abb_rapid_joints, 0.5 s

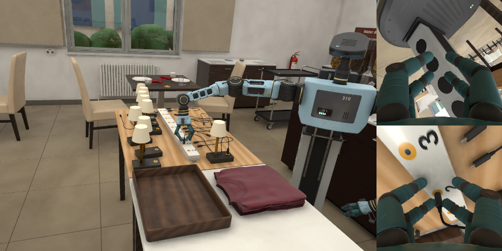R joints 86 90 -112 41 125 -77 -162, 292 -714 854, 16 20 -97, -28 95 14, 36, tips 18 -26 130, 19 27 131, -19 12 126, -19 -13 126. L joints -6 33 -97 33 7 50 -146, -27 223 477, -10 -77 -63, 66 -53 53, 17, tips 19 17 131, 19 -17 131, -19 -16 131, -19 17 131. Torso joints 671. Base. Camera 1579 -200 1465, -87 -34 -36, -38 92 7
T_ROB_R: MoveAbsJ [85.9,90.1,-112.3,41.2,125.3,-76.5,-161.7], vmax, fine, tool0;
T_ROB_R: g_MoveTo 36.1;
T_ROB_R: Set_thumb [18.3,-25.5,129.6];
T_ROB_R: Set_index [18.6,26.8,131.2];
T_ROB_R: Set_middle [-18.6,11.7,125.6];
T_ROB_R: Set_ring [-18.6,-12.9,126.2];
T_ROB_L: MoveAbsJ [-5.5,33.3,-97.4,33.2,6.8,50.4,-146.0], vmax, fine, tool0;
T_ROB_L: g_MoveTo 17.2;
T_ROB_L: Set_thumb [18.6,16.8,131.2];
T_ROB_L: Set_index [18.6,-16.6,131.1];
T_ROB_L: Set_middle [-18.6,-16.4,131.0];
T_ROB_L: Set_ring [-18.6,16.7,131.1];
Set_torso [670.7];
Set_base [0.0,0.0,0.0];

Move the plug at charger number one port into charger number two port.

T_ROB_R: MoveAbsJ [87.7,91.2,-110.2,41.4,122.4,-79.0,-161.4], vmax, fine, tool0;
T_ROB_R: g_MoveTo 46.2;
T_ROB_R: Set_thumb [19.3,-35.1,131.8];
T_ROB_R: Set_index [18.6,27.1,131.2];
T_ROB_R: Set_middle [-18.6,19.4,128.2];
T_ROB_R: Set_ring [-18.6,-17.9,128.3];
T_ROB_L: MoveAbsJ [-5.5,33.4,-97.5,33.4,6.8,50.3,-146.0], vmax, fine, tool0;
T_ROB_L: g_MoveTo 17.6;
T_ROB_L: Set_thumb [18.6,16.4,130.7];
T_ROB_L: Set_index [18.6,-17.2,130.6];
T_ROB_L: Set_middle [-18.6,-16.8,131.1];
T_ROB_L: Set_ring [-18.6,16.5,131.1];
Set_base [-0.1,0.0,0.0];
